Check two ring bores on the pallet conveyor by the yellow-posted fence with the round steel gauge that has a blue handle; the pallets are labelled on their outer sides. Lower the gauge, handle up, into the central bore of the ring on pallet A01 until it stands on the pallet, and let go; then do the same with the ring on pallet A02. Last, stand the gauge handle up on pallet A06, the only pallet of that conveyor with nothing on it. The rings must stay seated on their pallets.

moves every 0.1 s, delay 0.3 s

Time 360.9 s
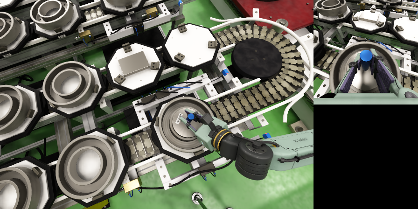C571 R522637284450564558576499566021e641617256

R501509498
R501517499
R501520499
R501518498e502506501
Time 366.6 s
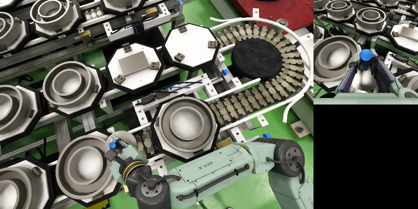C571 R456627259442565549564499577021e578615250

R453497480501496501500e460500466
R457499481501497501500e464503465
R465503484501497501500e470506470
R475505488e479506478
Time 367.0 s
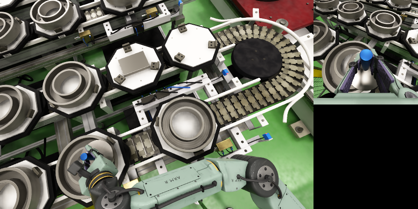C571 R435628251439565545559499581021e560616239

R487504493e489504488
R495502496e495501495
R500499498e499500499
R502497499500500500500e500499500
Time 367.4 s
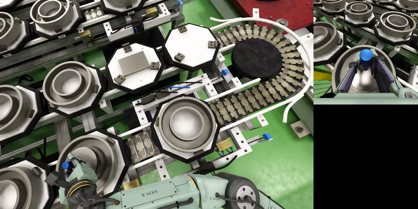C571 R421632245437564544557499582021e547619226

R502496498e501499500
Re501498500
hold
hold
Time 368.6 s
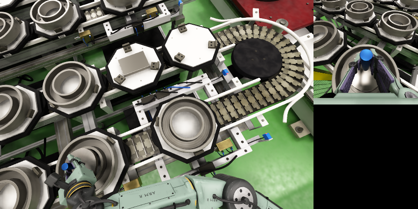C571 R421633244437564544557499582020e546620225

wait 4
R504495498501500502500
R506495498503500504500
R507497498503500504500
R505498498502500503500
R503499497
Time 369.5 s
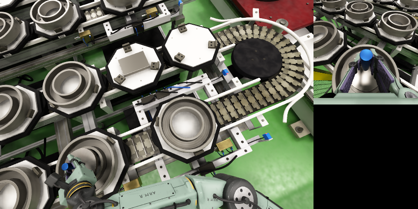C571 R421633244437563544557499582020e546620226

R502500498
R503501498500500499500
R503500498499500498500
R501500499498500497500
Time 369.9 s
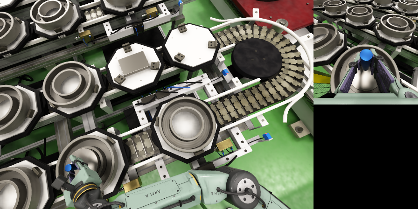C571 R422634244434559546557499582020e549621230

R499499501497500496500
R499498500
hold
hold
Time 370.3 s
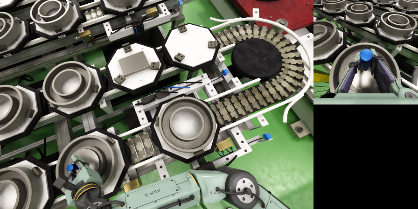C571 R423636244436562545557499582021e549622230

R501502499e502500502
R501509499e502503504
R501518499e504508507
R501521499e503509507
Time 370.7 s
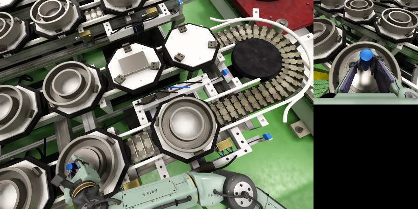C571 R422637244437564544557499582020e547622228

R501518499e501508505
R501511499e500505503
R501505499e501503502
R501505500500500500532e502502502
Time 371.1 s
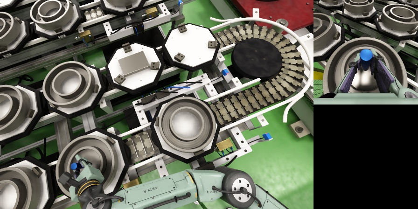C571 R422645244437564544557499582021e548625230

hold
hold
R500505500499500499500
hold
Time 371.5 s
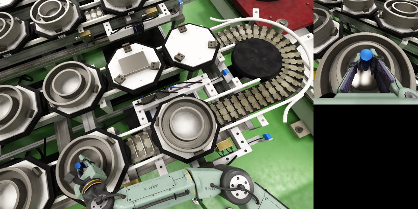C571 R422649244437564544557499582021e549627232

hold
hold
hold
hold
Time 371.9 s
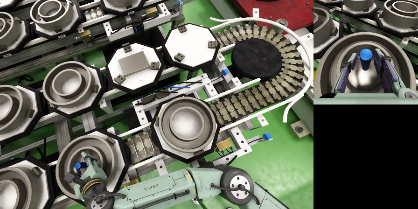C571 R422650244437564544557499582051e548627232

hold
hold
hold
R500501501
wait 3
R499497500504500505500
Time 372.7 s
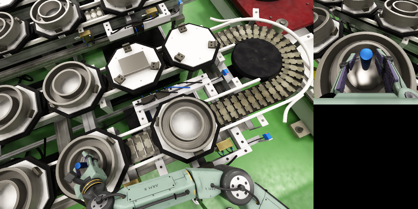C571 R422650244437564544557499582053e548627232

R499494500507500510493
R500492500509500514500
R500491501510500515485
R500492500509499514500
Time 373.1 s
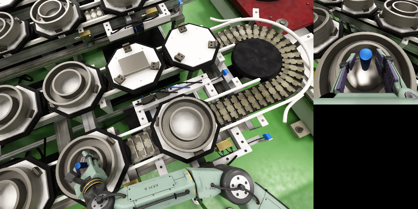C571 R422650244436562545557499582053e549627232

R500493500508499512500
R500496500505500508500
hold
hold
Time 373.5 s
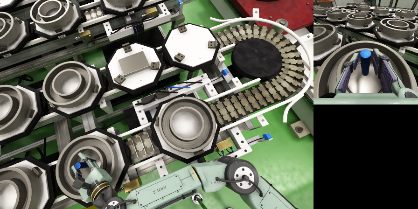C571 R422646244425542552557499582038e554629238

R500500500500500500462
hold
hold
hold
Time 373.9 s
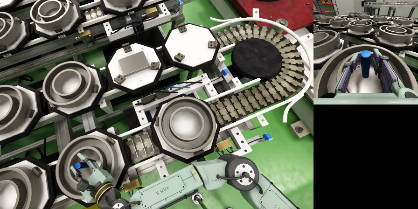C571 R422645244422534553557500582038e555630240

hold
hold
hold
hold
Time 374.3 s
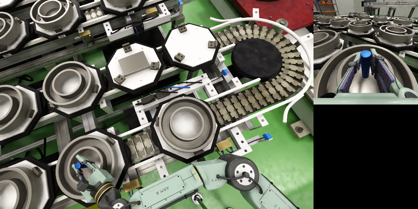C571 R422645244422534553556500583021e555630240

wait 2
R501497500
R501493500
R501485500
R501476500e499485496
R501466500
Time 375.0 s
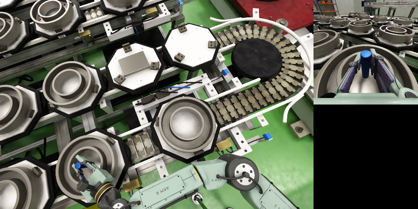C571 R422645244422534553556500583020e555630240

R502461498
R502462499
R502464500
R506471505
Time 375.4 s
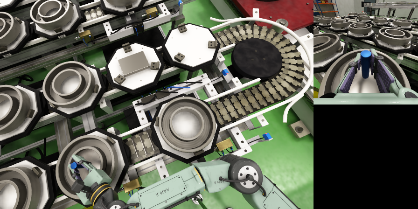C571 R422638245423535553557500583020e556626239

R513477512
R523483525501501500500
R531488535500503500500
R536492543500505500500e532494521
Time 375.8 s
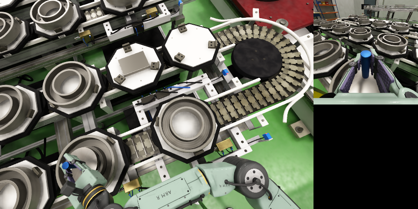C571 R423626246423534553557500582020e556621237

R538494545500507501500e533495520
R539495546501508500500e532496518
R539495546500508500500e531498516
R538496545500508500500e530499514
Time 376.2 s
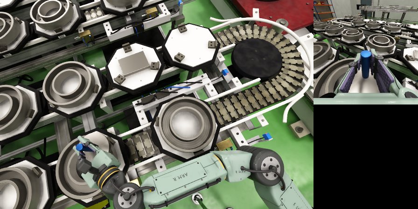C571 R435623261425535557560500580020e566619245

R538496544500508501500e530499513
R539496545500508500500e530500512
R538496544500507500500e528500510
R538496544500508500500e527500508
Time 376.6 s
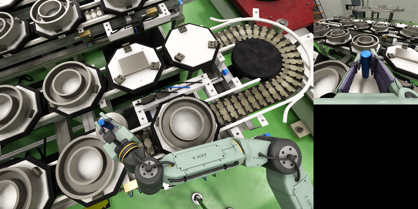C571 R451623281432534565569499572020e579618252

R539496545501508500500e526499507
R539496544500508500500e525500506
R539496544500508500500e523500505
R539495544500508500500e522501504
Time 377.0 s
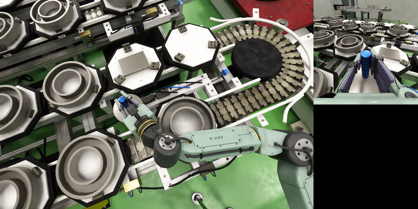C571 R466623300440534572576500565020e591619257

R538496543500508500500e521501503
R538496543500508500500e518502503
R539496544500508500500e517501502
R539496544500508500500e514502502
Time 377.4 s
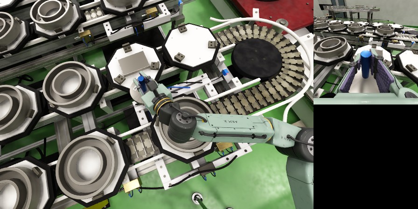C571 R481623319448534578583499556020e601619259

R538495543500507500500e513501501
R538495543500507500500e510501501
R539495543500508500500e508500500
R538495542500508500500e505501500
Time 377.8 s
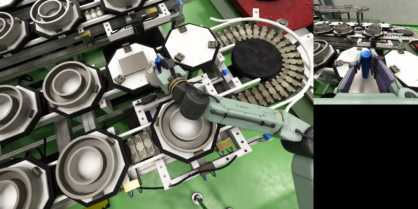C571 R497623338457534583589499546020e607621260

R538495542501508500500e502503501
R538497542501507500500e499504502
R538500542500507500500e496504501
R538502543500508500500e492505500
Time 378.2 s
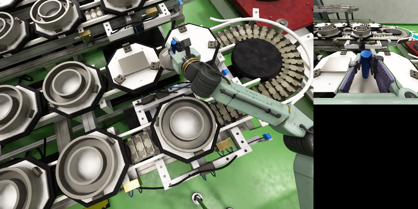C571 R512623358466534588593500536020e610622261

R536505541500508500500e487506500
R534510538500507500500e485507501
R532515535500506500500e484511501
R523519526e489512501
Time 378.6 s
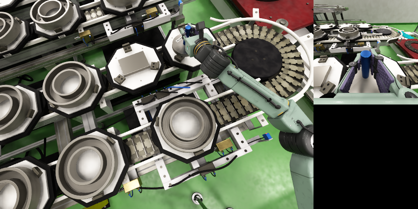C571 R528625377476534591597500526020e609624262

R514520515e497512502
R505515505e501509502
R502507500e502505502
R499501497e501501501
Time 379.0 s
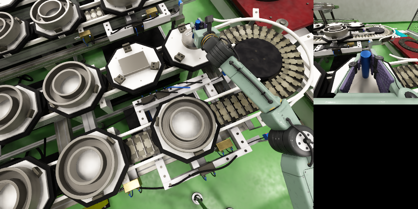C571 R539634391482534592598500519020e603629262

Re500499501
hold
hold
hold
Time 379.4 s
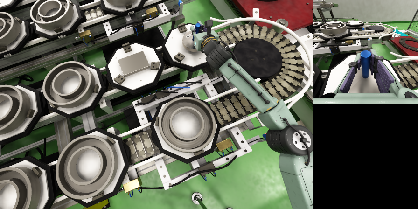C571 R540639392482534592598500519020e604633263

hold
hold
R500493497
R500492497
R501492497
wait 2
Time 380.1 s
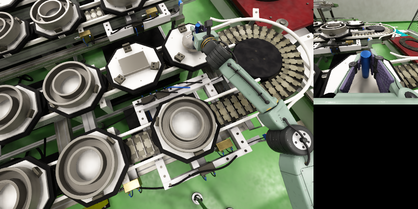C571 R540639392482534592598500520020e604633263

hold
R500498498
R500502498
R500508498
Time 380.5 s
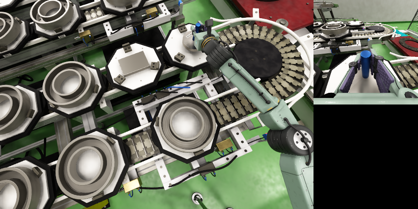C571 R540638392482534592598500520020e604632263

R500510498
R500508497
R501503498
R501500498
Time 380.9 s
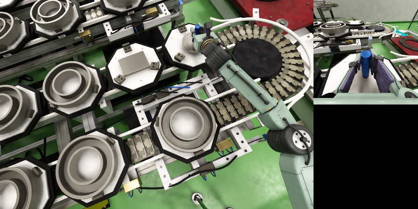C571 R540642392482534592598500520020e605634263

R500500498
hold
hold
R500501499500500500519
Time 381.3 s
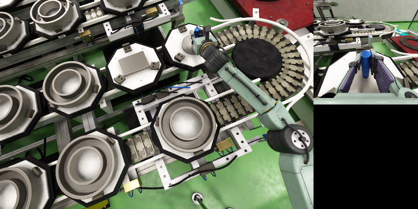C571 R540645392482534592598500520020e606636263

hold
hold
hold
hold
